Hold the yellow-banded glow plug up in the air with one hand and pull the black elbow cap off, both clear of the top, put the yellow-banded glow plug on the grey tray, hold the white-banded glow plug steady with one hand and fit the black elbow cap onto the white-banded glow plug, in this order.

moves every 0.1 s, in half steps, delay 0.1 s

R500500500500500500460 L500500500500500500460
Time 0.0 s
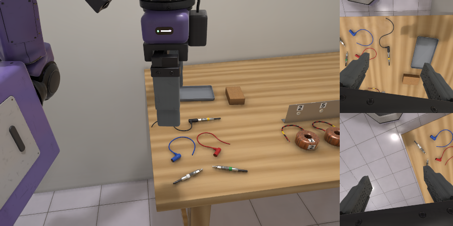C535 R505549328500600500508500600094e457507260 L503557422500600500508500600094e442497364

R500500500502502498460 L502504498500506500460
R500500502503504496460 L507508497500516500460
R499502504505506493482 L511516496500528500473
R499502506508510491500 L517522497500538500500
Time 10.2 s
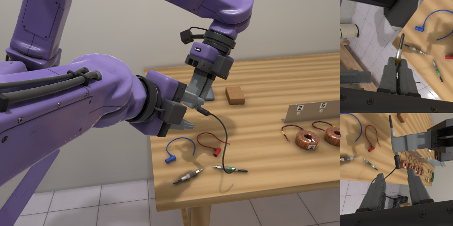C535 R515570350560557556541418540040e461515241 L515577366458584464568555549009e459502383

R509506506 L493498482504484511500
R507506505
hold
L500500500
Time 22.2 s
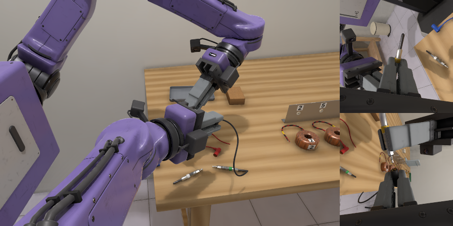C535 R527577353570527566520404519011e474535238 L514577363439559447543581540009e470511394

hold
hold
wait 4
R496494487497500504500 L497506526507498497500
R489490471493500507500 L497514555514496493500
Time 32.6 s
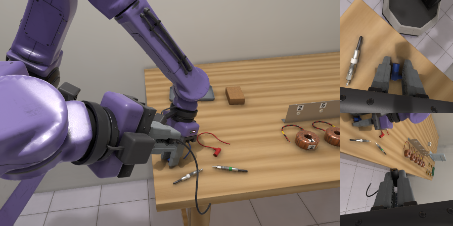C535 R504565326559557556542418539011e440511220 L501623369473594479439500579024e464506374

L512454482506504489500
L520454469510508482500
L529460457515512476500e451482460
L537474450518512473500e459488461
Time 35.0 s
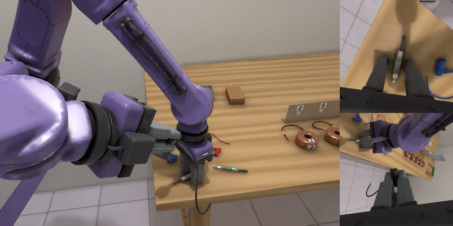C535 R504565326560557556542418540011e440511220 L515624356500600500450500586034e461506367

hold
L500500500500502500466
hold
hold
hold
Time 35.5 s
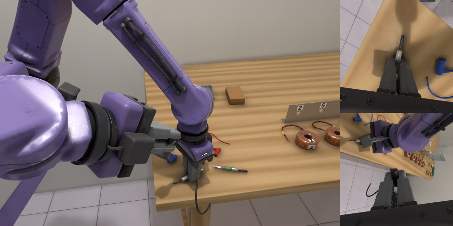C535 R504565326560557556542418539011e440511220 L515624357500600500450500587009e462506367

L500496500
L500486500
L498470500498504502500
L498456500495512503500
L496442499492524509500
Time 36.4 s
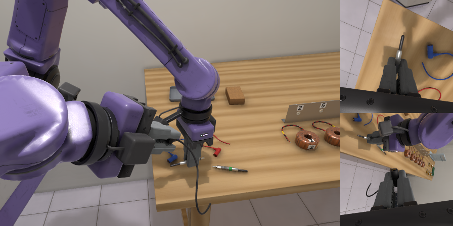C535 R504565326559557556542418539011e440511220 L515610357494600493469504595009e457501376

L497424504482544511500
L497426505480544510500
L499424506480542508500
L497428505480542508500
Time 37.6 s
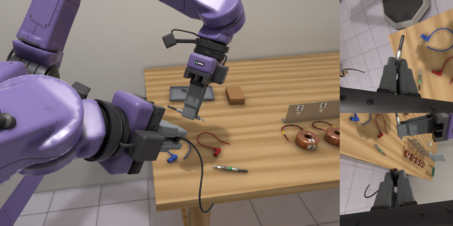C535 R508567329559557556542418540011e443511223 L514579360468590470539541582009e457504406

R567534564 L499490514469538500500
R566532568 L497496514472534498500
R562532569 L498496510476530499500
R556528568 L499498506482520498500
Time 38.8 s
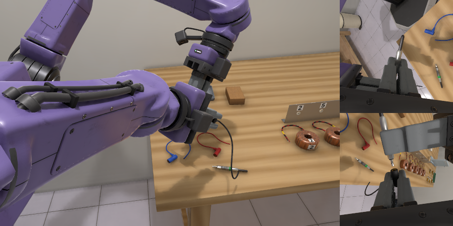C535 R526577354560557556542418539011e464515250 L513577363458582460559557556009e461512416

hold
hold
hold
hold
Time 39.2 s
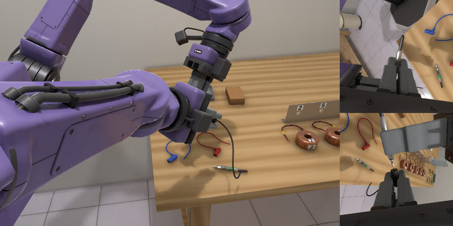C535 R526578354560557556542418539011e464515250 L513577363458582460559557556009e461512416

hold
R497498504
R495498507
R492498509
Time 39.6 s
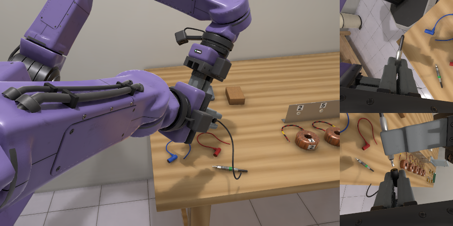C535 R526577354559557556542418539011e464515250 L513577363458582460559557556009e461512416

R492500509
R490500508
R490500510
R487500512497498504500 L500500498501498496500
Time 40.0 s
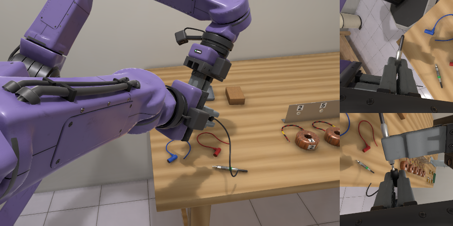C535 R525577355560557556542418540011e464515251 L513577364458582460559557556009e461512416

R487500514 L500500498501498494500
R487500514502498498500 L501500496496498501500
R487498514513498488500 L501498496488498510500
R489498514520496482500 L501498494480498518500
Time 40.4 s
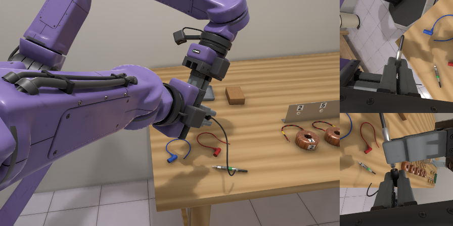C535 R523578357560558556542418540011e464514253 L513577364459582460560557557009e460511416

R489498514523496478500 L504498493475498522500
R489498512525496476500 L504498491473498523500
R489496512526496475500 L504496491473498525500
R489496514526494475500 L504496493473496525500
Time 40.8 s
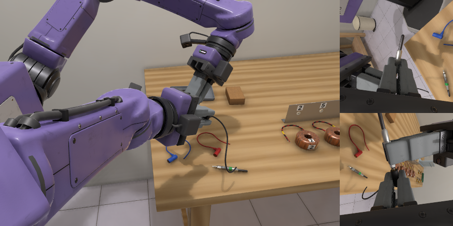C535 R523577357566544561532410531011e468520249 L513577364450572452552569550009e464516418

R487496514523494478500 L505496493475496522500
R487498512510494492500 L505496493488496508500
R487500512495496507500 L505496493504498491500
R484500509482496519500 L505496493516496479500
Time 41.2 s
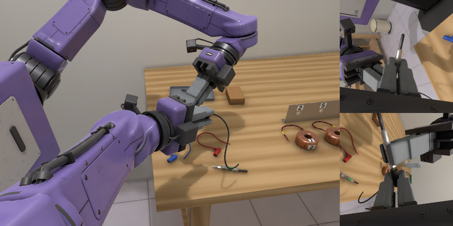C535 R524577358570528566520404519011e474529245 L513577364441559444543581540009e468521420

R482502511477496524500 L504498493522498474500
R486502509476496526500 L504498493522498472500
R488504510476496528500 L505500495524498472500
R490502510478498526500 L507498495522498474500
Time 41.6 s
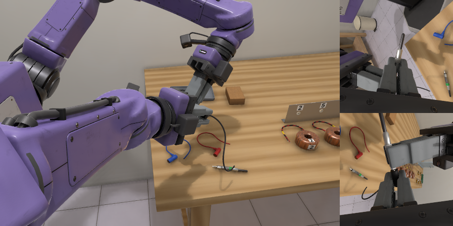C535 R522577358565546561533411532011e468520249 L513577364451573453553568550009e464516418

R490500510481498523500 L505498495519498477500
R490498510490498510500
R492498509500496502500e489488512 L503498495501498496500
R497498505e498498500
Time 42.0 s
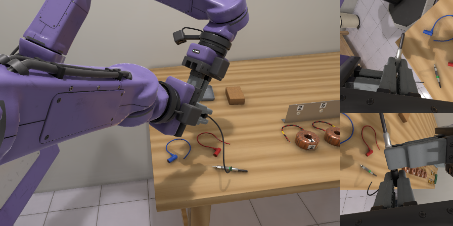C535 R522578358559559555543419540011e462511256 L513577364460583461560556557009e460511416

R502498498502498498500 L505498493495500503500
R505498493 L503498495498500502500
R508498489500500498500 L501498496500502502500
R508500489
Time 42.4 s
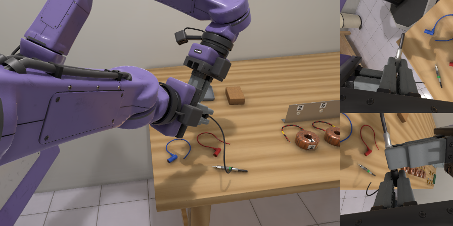C535 R523577358559558556542418540011e461511256 L513577364459582460559558556009e461511416

hold
hold
hold
R505500495 L497500504
hold
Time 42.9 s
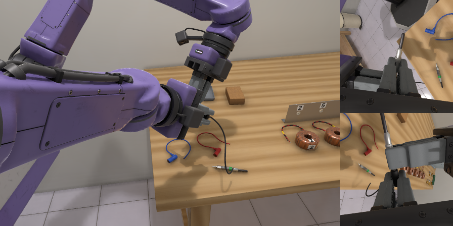C535 R523577357559557557541418540011e461511255 L514577363458582460559558556009e461512416

hold
R502500498
R500500502500502500529
hold
L498498502500500500500
hold
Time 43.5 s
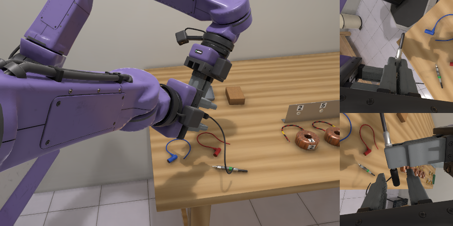C535 R523577357559557557541418540040e461511255 L513577363458582461559558556009e461512416

hold
hold
R496498499
R486488489
R472474476 L502500502502498498500
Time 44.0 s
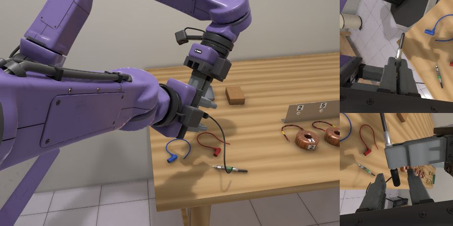C535 R523577357560557557541418540040e461511255 L513577363458582460559558556009e461511416

R456456456 L502498523507494497500
R442444443 L505496548513490495500
R433436438 L511492586522484490500
R431436439 L517490609529480487500
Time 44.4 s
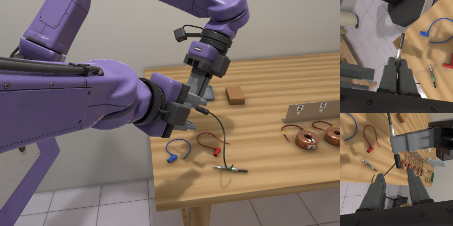C535 R515570350560557557541418539040e455507249 L514577368461584463558554561009e459511416

R441446447 L523490627531476486500
R455460458 L527490632532476484500
R475478474 L532496633532474484500
L539502630532474482500e479496514
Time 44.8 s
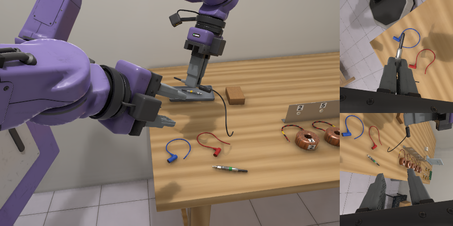C535 R505561341560557557541418539040e444503237 L518575389473593473552537576009e453508419

L542522625530472482500e489504514
L542542615531472480500e493508517
L530574594529472479500e493506515
L517598569527472479500e493504513
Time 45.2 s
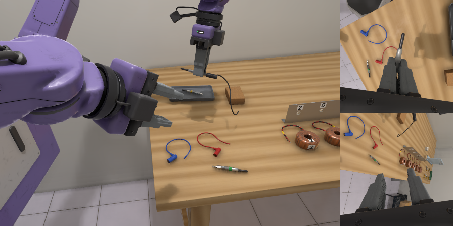C535 R505561341560557557541418539040e442503235 L525579410486598487542518589009e450509422

L502616543522476480500e494502509
L489624524518480481500e499504506
L479624512e507510507
L470622506505494493500e514518511
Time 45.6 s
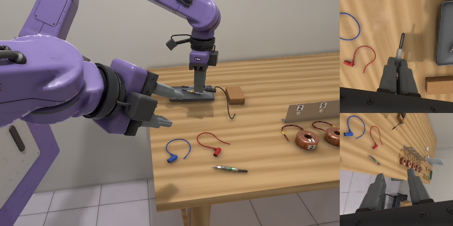C535 R505561341560557557541418540040e443503235 L525599418498600498530502595009e449509424

L469610502e520522514
L469596502e520520512
L476574499e516516509
L480556500
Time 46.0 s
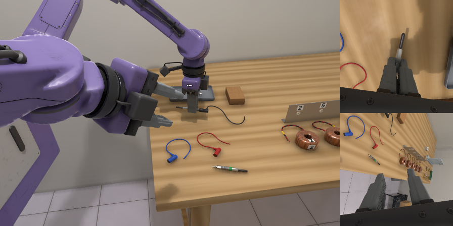C535 R505560341560557557541418539040e442503235 L520617418500600500528500596009e452512426

L486536499
L490522500500500500525
hold
L498504500
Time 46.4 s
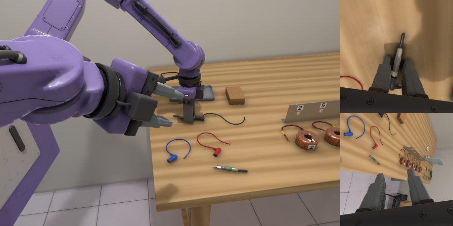C535 R505561341560557557541418540040e443503235 L518624418500600500528500596034e454514426

hold
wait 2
L500480500
L500458500
L500430500
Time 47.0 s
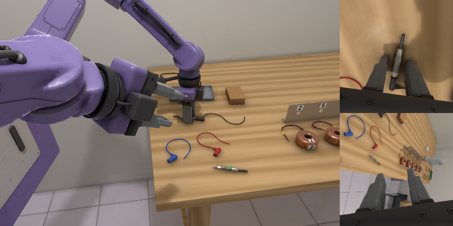C535 R505561341560557557541418539040e443503235 L517624418500600500528500596034e454514426

L498412500
L500400500e453472493
L500398500e455474493
L500412500e465478489
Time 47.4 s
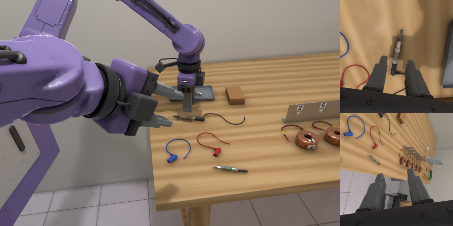C535 R505561341560557557541418539040e443503235 L517612418500600500528500596034e447509425

L500432500e481468464
L500460500e496472460
hold
hold
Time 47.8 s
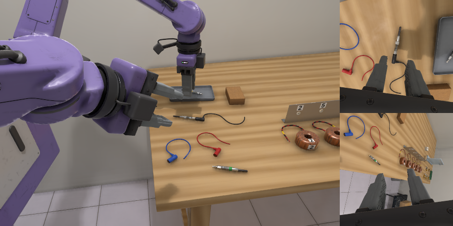C535 R505561341560557557541418540040e442503235 L517598419500600500528500596034e442504421

hold
hold
hold
hold
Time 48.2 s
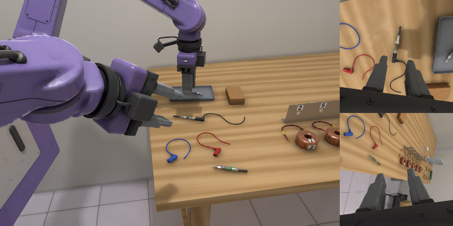C535 R505561341560557557541418540040e443503235 L517597419500600500528500596034e443504420

hold
hold
hold
hold
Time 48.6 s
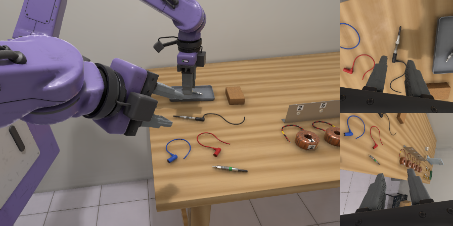C535 R505561340560557557541418539040e443503235 L517597418500600500528500596034e443504420

hold
hold
hold
hold
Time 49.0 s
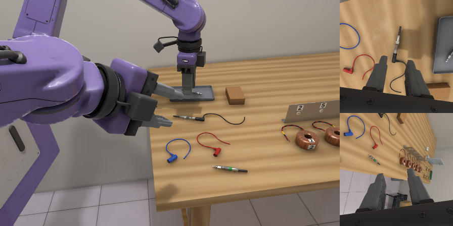C535 R505561340560557557541418539040e443503235 L517597418500600500528500596034e443504420

hold
hold
hold
hold
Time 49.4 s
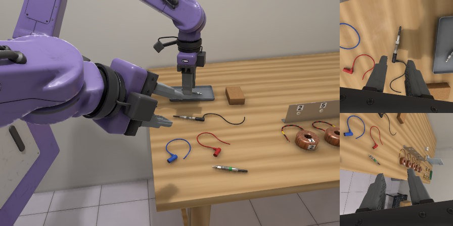C535 R505561340560557557541418539040e443503235 L517597418500600500528500596034e443504420

done
